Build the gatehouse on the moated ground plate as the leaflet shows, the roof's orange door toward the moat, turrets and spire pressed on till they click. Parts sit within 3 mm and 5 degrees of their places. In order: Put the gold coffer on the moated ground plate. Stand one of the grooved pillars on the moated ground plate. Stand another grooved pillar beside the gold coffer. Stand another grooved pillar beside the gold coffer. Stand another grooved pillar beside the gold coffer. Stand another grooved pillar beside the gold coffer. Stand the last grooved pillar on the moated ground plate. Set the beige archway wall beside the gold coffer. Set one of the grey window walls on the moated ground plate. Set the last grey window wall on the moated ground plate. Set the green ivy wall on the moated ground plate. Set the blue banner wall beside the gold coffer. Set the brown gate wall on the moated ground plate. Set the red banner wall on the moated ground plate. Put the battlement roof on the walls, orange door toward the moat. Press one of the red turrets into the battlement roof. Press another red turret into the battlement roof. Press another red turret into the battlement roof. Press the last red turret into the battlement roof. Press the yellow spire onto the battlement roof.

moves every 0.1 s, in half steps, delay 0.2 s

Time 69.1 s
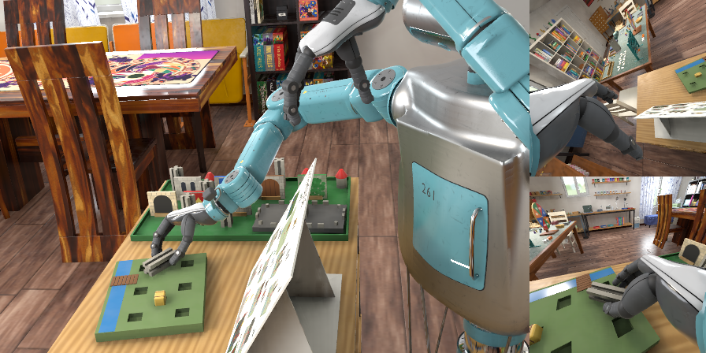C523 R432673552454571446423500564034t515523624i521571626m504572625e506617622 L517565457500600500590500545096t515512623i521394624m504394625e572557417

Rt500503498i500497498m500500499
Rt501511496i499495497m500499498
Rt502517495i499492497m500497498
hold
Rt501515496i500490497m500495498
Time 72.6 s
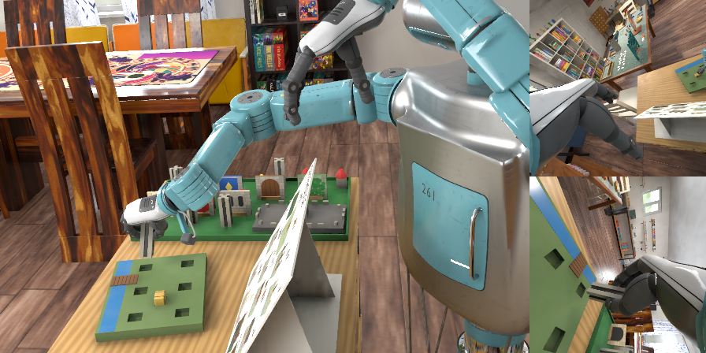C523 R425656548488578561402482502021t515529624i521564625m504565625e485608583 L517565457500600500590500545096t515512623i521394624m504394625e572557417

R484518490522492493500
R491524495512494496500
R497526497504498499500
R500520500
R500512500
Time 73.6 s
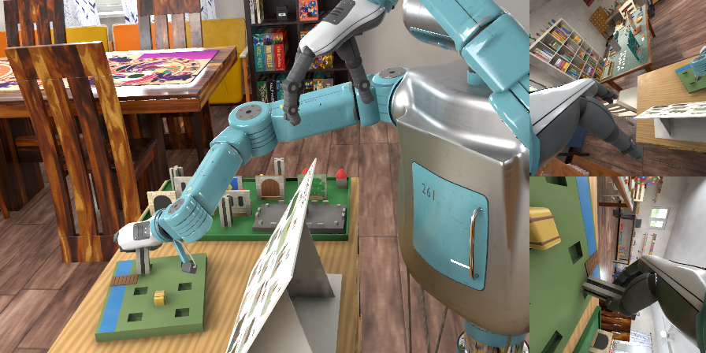C523 R422662546487562577401489492019t515529624i521562625m504565625e485612572 L517565457500600500590500545096t515512623i521394624m504394625e572557417

hold
R501494509502506501500
R501490515504512501500
R500492517504512501500
R499498515502508501500
R501500509502504501500
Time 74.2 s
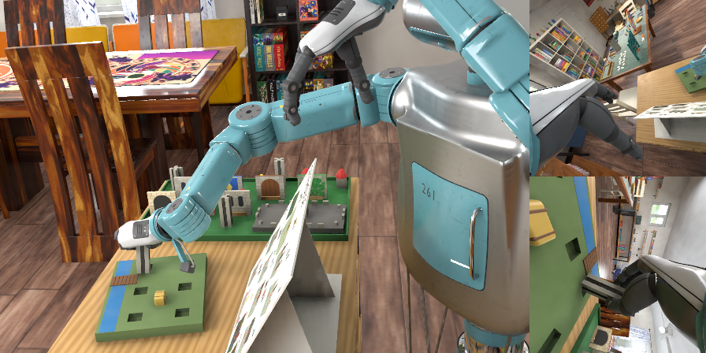C523 R422662548490561578401489496019t515529624i521562625m504565625e485612572 L517565457500600500590500545096t515512623i521394624m504394625e572557417

R501500504
hold
hold
R497498501505498493500
R496498501509496488500
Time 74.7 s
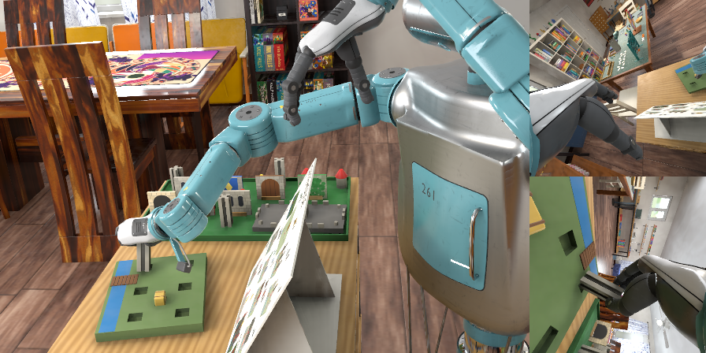C523 R422661550492560580401488499019t515529624i521562625m504565625e485612572 L517565457500600500590500545096t515512623i521394624m504394625e572557417

R497498501513496494500
R502500501516500504500
R504502501514502507500t500513496
R503502499511500506500
R502502501508500503500
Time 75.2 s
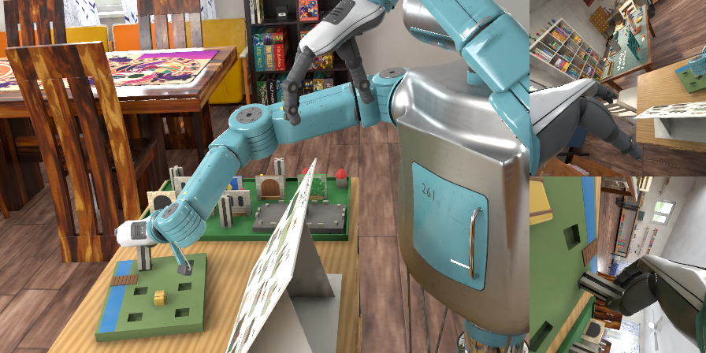C523 R422661550493552585400491497019t515529624i521562625m504565625e485612569 L517565457500600500590500545096t515512623i521394624m504394625e572557417

hold
R500500500500500500500
hold
hold
hold
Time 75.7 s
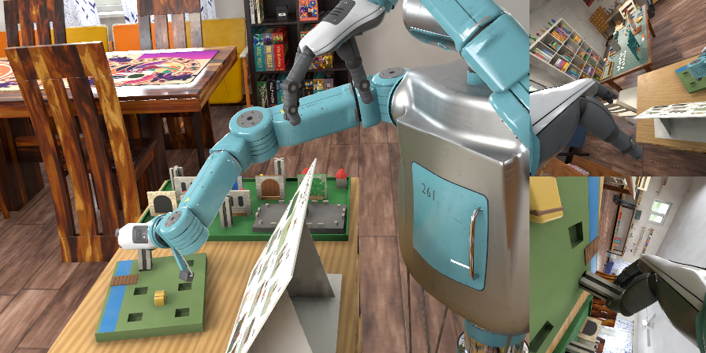C523 R422661550492548587401490497019t515529624i521562625m504565625e485613567 L517565457500600500590500545096t515512623i521394624m504394625e572557417

R499500502
R501502504502502501500
R499504502504502499500
R499508497505502498500
R498510495508500495500
R500500500500500500500
R501500503497500501500
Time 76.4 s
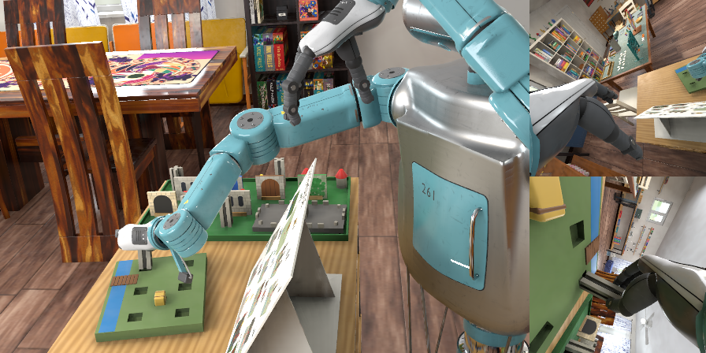C523 R422661551493546589401490498019t514529624i521562625m504565625e486614566 L517565457500600500590500545096t515512623i521394624m504394625e572557417

R501502504
hold
hold
hold
hold
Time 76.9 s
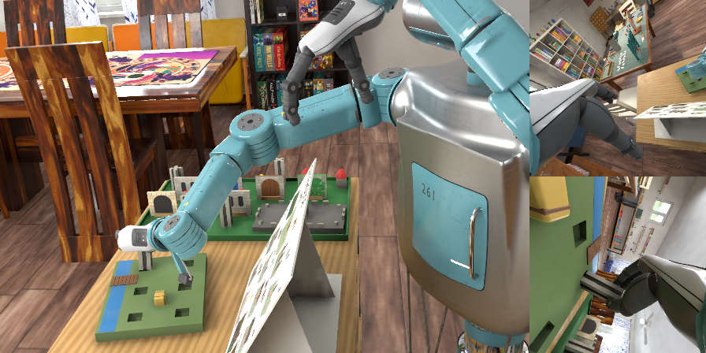C523 R422662551494545589400490498019t515529624i521562625m504565625e486614565 L517565457500600500590500545096t515512623i521394624m504394625e572557417

R498502499503500497500
R497504497506500494500
R498506493508498495500
R498508493511498493500
R498508495511500493500
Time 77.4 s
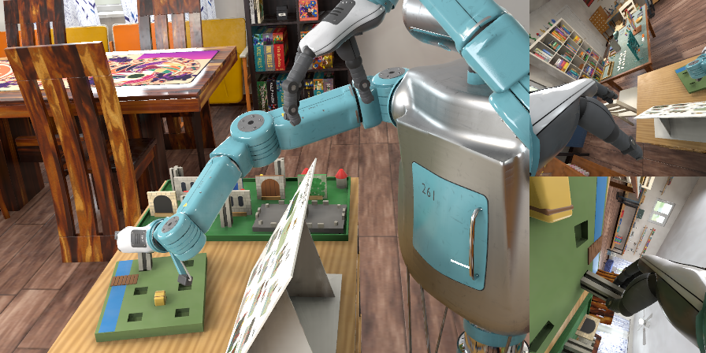C523 R422662550495543590400493498019t515529624i521562625m504565625e486615564 L517565457500600500590500545096t515512623i521394624m504394625e572557417

R496510494511500493500
R498510495508500495500
R499510496507500498500
R501508498
hold
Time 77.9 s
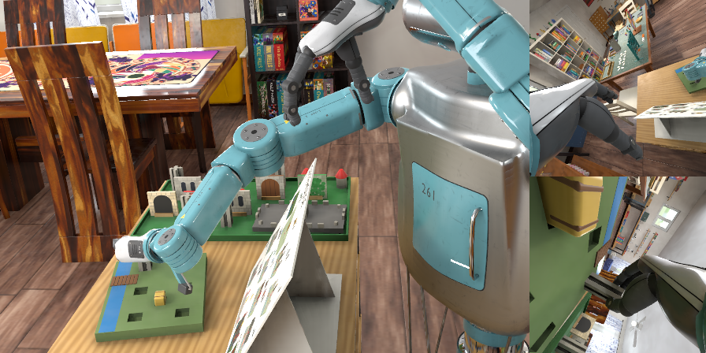C523 R421664549496535594400498497019t515529624i521562625m504565625e488617557 L517565456500600500590500545096t515512623i521394624m504394625e572557417

hold
R499504502t501509498i500494498m501496499
R499502502t500503500i500498500m500499500
Rt500499500i500501500m500501500
Rt500499500i500502500m500502500
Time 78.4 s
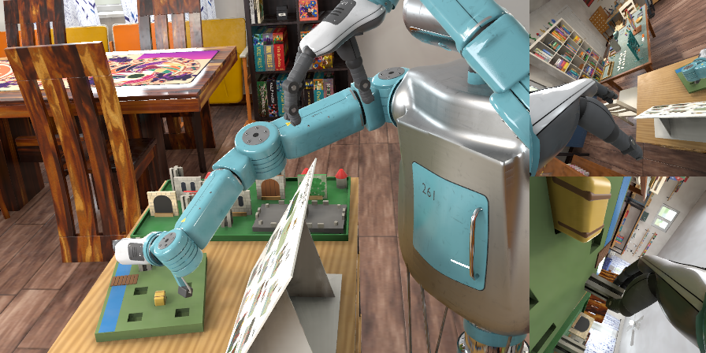C523 R421664549496533594400498497020t514529624i521562625m504565625e488618556 L517565457500600500590500545096t515512623i521394624m504394625e572557417

R502500501t500499500i500502500m500502500
R500496500t501498500i500502500m500503500
R500480500t501494500i500508500m500506500
R500464506t501488500i500514500m500511500
R500446534492504504500m500510500
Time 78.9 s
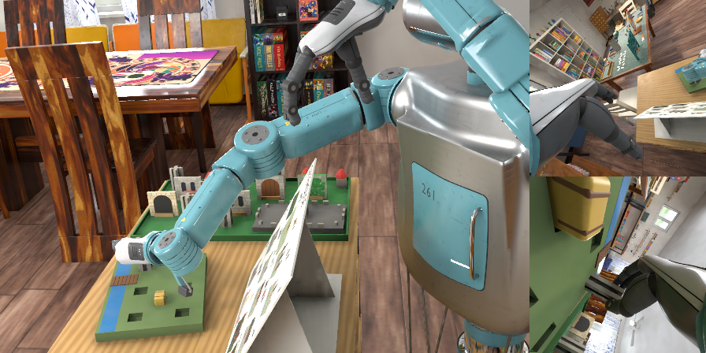C523 R421664549496533594400498497026t514526624i521566625m504568625e488618556 L517565457500600500590500545096t515512623i521394624m504394625e572557417

R501440566483510507500t500493500
R503454603471516509500e489456619
R505474627462522512500t500498500i500501500e504466635
R506486636457526514500e520478639
R505492634453526517500e533484631
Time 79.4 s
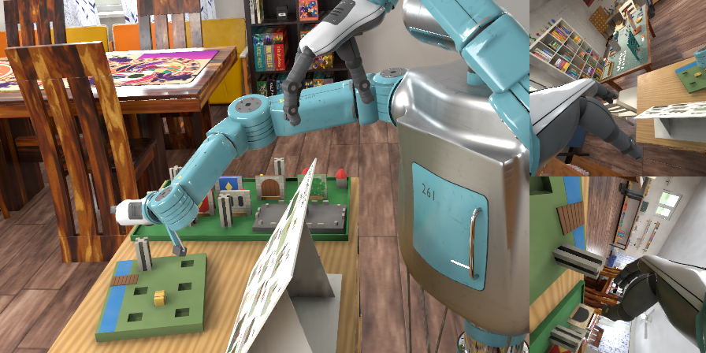C523 R422652565501548588400493505049t515515624i521579625m504579625e484608575 L517565457500600500590500545096t515512623i521394624m504394625e572557417

R505494632453526517500
R506494630451528516500
R507496628451528516500
R506496630451526516500
R507496632451526516500
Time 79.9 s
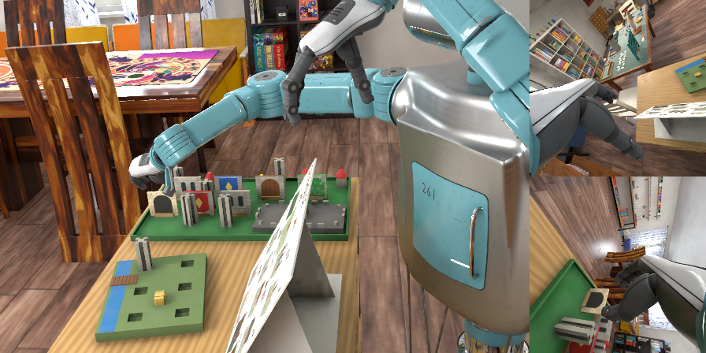C523 R423651600510582557407488534050t515514624i521579625m504579625e494604610 L517565457500600500590500545096t515512623i521394624m504394625e572557417

R509498635453526517500
R509498635456524516500
R509498633458522515500
R506502617468518512500
R506508596478512509500
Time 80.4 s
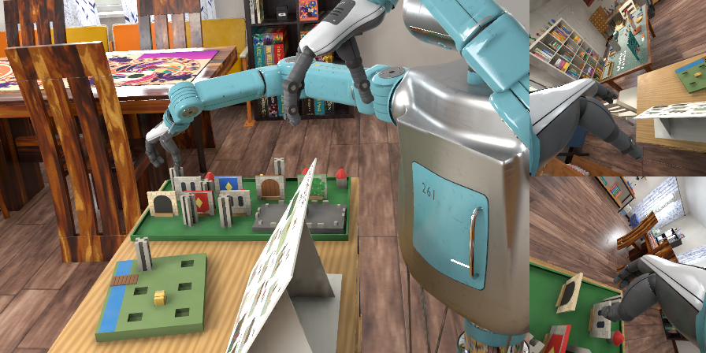C523 R425651634505599514420496559051t515514624i521579625m504579625e512601631 L517565457500600500590500545096t515512623i521394624m504394625e572557417

R504518559490506505500
R502524529
R501518509
R499508502
R500504500500500500500
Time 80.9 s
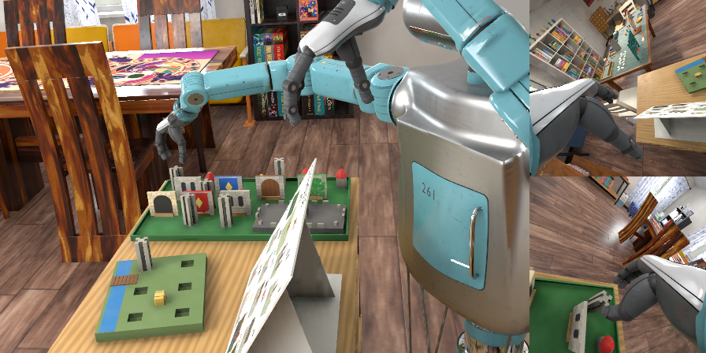C523 R426655651501600500425501566051t515514624i521579625m504579625e517600635 L517565457500600500590500545096t515512623i521394624m504394625e572557417

R500506500
R500506500
hold
hold
hold
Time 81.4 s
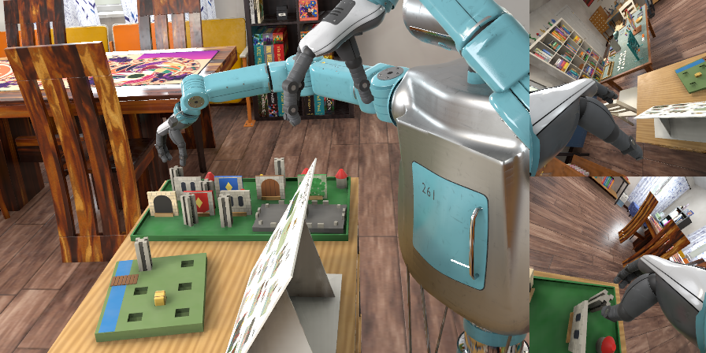C523 R426656652501600500425501566051t515514624i521579625m504579625e517600635 L517565457500600500590500545096t515512623i521394624m504394625e572557417

hold
R503520499t500506500i500495500m500495500
R505540498499500502500t500512500i500489500m500489500
R503546499t500512500i500488500m500488500
R502540501t500510500i500488500m500488500
R500524500t500509500i500489500m500489500
R500508500t500508500i500495500m500495500
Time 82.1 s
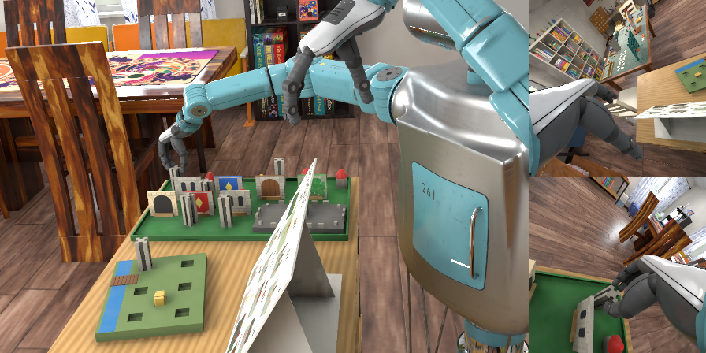C523 R426663651500600500425500566032t515523624i521570625m504570625e517601635 L517565457500600500590500545096t515512623i521394624m504394625e572557417

Rt500500499i500499499m500500499
Rt501505498i500497499m501499499
R500504500t501509497i500494498m501497498
Rt501511497i500493498
Rt501511498i499492498m500496499
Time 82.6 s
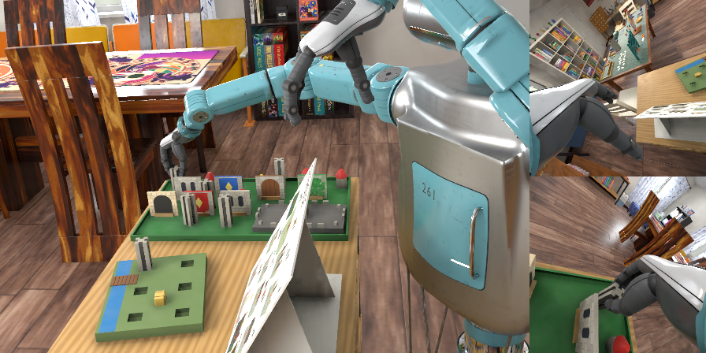C523 R426666651500600500425500566022t515527624i521564625m504565625e517602635 L517565457500600500590500545096t515512623i521394624m504394625e572557417

Ri499493498
hold
Rt501511497m500496499
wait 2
R500482500
R500456500
R501422498t500507499i500495499m500497499
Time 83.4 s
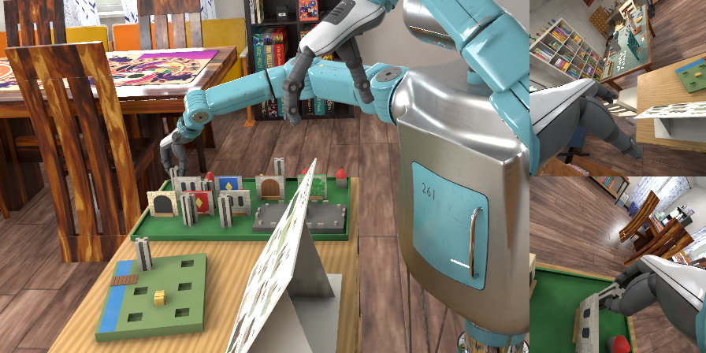C523 R426666651500600500424500566021t515528624i521563625m504564625e517602635 L517565457500600500590500545096t515512623i521394624m504394625e572557417

R502400490
R505408451502494501500
R512434409502490501500t501509498
R516462380504486501500t501511497i500494498m500496499
R515484369504484501500t501512497i500493498
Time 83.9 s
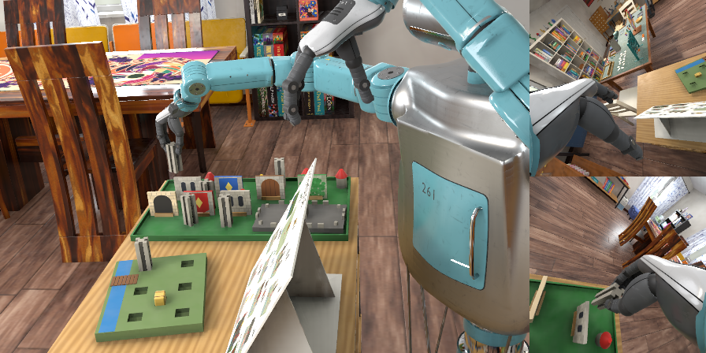C523 R427645644499600500423499563021t515527625i521563626m504564625e519599637 L517565457500600500590500545096t515512623i521394624m504394625e572557417

R517496366502482501500
R517502364502480501500t501511497
R517502364502480501500
R517502364502480501500e459502472
R517502366503478499500e452500463
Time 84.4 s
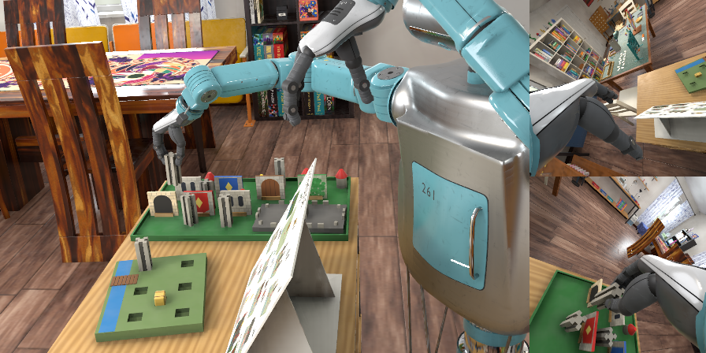C523 R432641609497600504414496550021t515528624i522563626m504564626e518599636 L517565457500600500590500545096t515512623i521394624m504394625e572557417

R517498366504478501500e449500458
R517500366504478501500
R517500366504478501500
R519502366502478501500
R519500366502478501500
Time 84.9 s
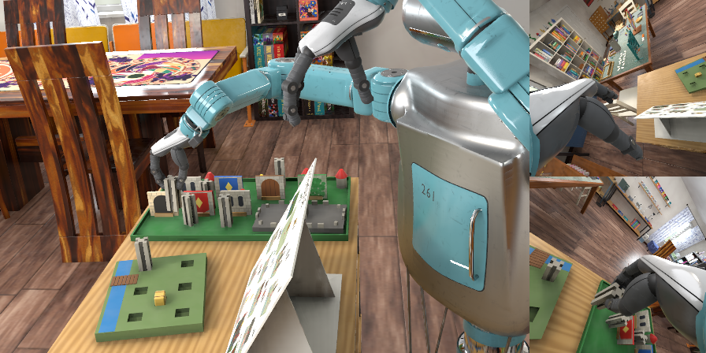C523 R437641573495600506406493532021t515528624i522563626m504564626e505600625 L517565457500600500590500545096t515512623i521394624m504394625e572557417

R517500366504478501500
R516502368504478501500e451500408
R518504368502480501500t501507498i499495498e458498404
R518506368502482501500t501508498m500496498e465500398
R517518370504482501500t501510497i499494498e471508392
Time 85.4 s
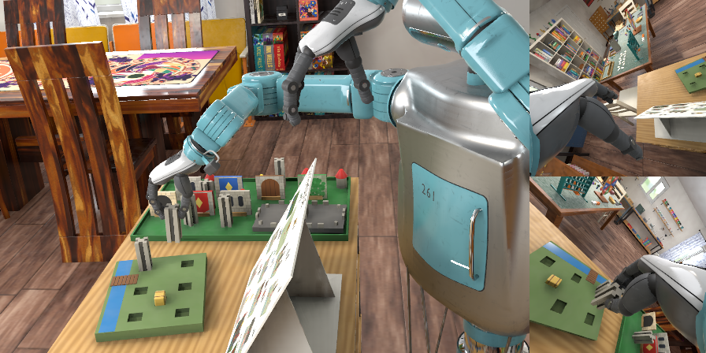C523 R442642537492599508401491512021t515528624i522563626m504564626e490601604 L517565457500600500590500545096t515512623i521394624m504394625e572557417

R516532378502484501500t501512497e481514400
R513550405501486503500
R509560435499490502500i500493498
R505560468
R502548490
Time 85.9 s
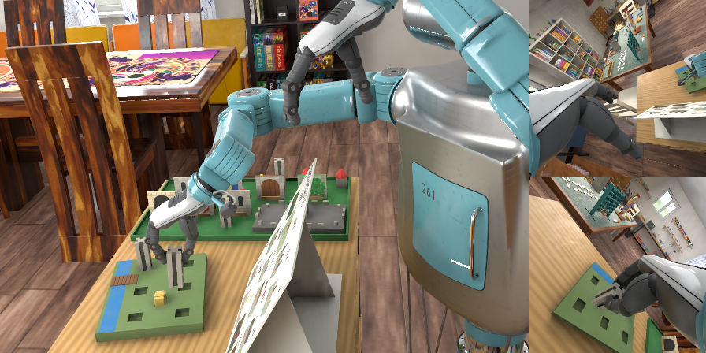C523 R446650507490599510401490498021t515528624i521563625m504564625e484604577 L517565456500600500590500545096t515512623i521394624m504394625e572557417

R500528500t501509498i500494499
R500512500t501507498i500496499m500497499
R500506500
hold
R500504500
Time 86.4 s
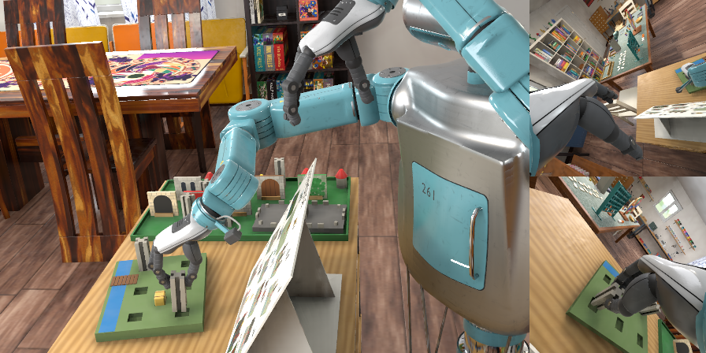C523 R446659504490599509401490497021t515527624i521563625m504564625e485610574 L517565457500600500590500545096t515512623i521394624m504394625e572557417

R500502500502500501500
R500502500
hold
hold
hold
R502502501499498502500
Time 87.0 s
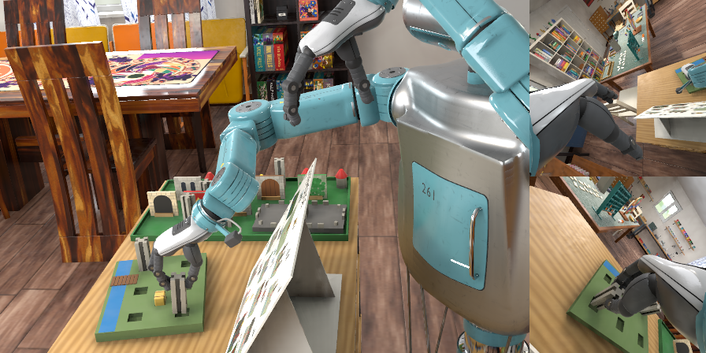C523 R446660504489599510401490497021t515527624i521563625m504564625e485610573 L517565457500600500590500545096t515512623i521394624m504394625e572557417

R503504503501496503500
R505508504501496503500
R504508501
R503506499
R503504497
R503504497
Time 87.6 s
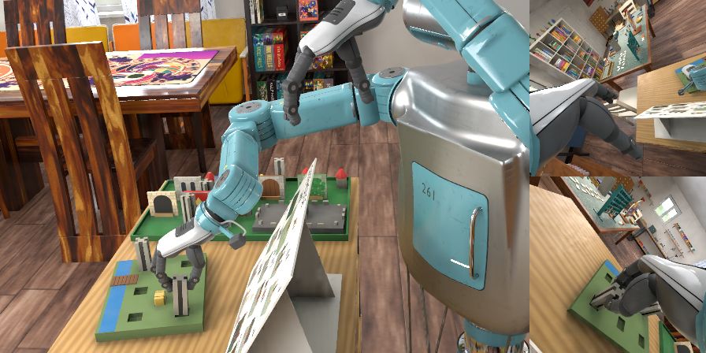C523 R447661505488599510401488494021t515527624i521563625m504564625e485611575 L517565457500600500590500545096t515512623i521394624m504394625e572557417

R500506500497500497500
R497506503494500494500
R494506506493500491500
R490506509491500490500
R490506509489500490500
